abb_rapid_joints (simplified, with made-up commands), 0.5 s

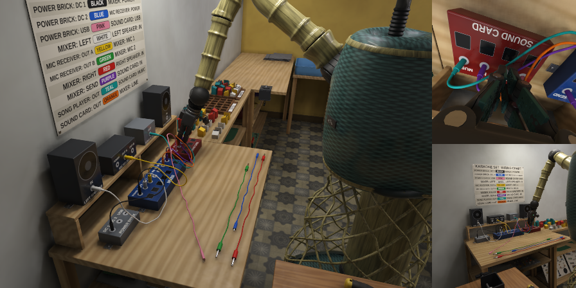R joints 134 28 -3 118 -121 -19 117, 680 -437 92, 34 -15 -93, 40 92 0, 4. Torso joints 667. Base. Camera 736 912 762, -14 -87 -46, -99 15 2
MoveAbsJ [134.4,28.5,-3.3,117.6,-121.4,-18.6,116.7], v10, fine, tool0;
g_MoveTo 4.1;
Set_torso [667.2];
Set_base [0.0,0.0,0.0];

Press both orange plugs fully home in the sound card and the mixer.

MoveAbsJ [134.3,29.0,-2.8,118.2,-122.2,-20.0,117.2], v20, fine, tool0;
g_MoveTo 0.1;
